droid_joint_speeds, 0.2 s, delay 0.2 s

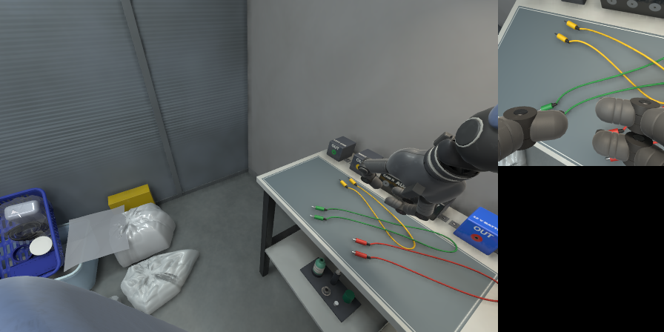R joints 131 24 -106 137 -57 -6 -65, 586 74 181, 45 32 -84, 8 -95 -31, 21, tips 0 -22 159, 15 21 160, -15 21 160. Torso joints 454. Base. Camera 117 57 523, 58 55 -61, 69 -73 0

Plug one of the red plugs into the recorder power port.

[-0.26, -0.07, -0.01, -0.42, -0.09, 0.87, 1.08, 0.86, 0.000, 0.000, 0.000, 0.000, 0.000, 0.000, 0.000, 0.000, 0.000, 0.001, 0.000, 0.000, 0.00]
